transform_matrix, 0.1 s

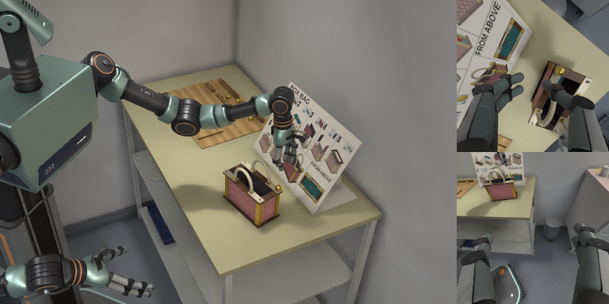R 412 -152 216, 50 71 -50, 82 -58 0, 126, tips 0 -75 146, 12 74 147, -12 74 147. L 618 440 189, 12 1 -99, -19 -98 -3, 30, tips 0 24 145, 12 -22 146, -12 -23 146. Base. Camera 941 -820 1251, -30 72 -62, 92 39 1
right matrix: 0.292 0.815 0.499 0.412 0.405 -0.579 0.708 -0.152 0.866 -0.005 -0.499 0.216; gripper: 0.126; thumb: 0.000 -0.075 0.146; index: 0.012 0.074 0.147; middle: -0.012 0.074 0.147
left matrix: 0.975 -0.187 0.120 0.618 -0.189 -0.982 0.006 0.440 0.117 -0.028 -0.993 0.189; gripper: 0.030; thumb: 0.000 0.024 0.145; index: 0.012 -0.022 0.146; middle: -0.012 -0.023 0.146
base: 0.000 0.000 0.000

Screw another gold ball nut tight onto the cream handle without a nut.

right matrix: 0.292 0.815 0.500 0.412 0.404 -0.579 0.708 -0.152 0.867 -0.005 -0.499 0.216
left matrix: 0.982 -0.073 0.172 0.594 -0.079 -0.997 0.026 0.485 0.169 -0.040 -0.985 0.192; index: 0.012 -0.023 0.146; middle: -0.012 -0.022 0.146
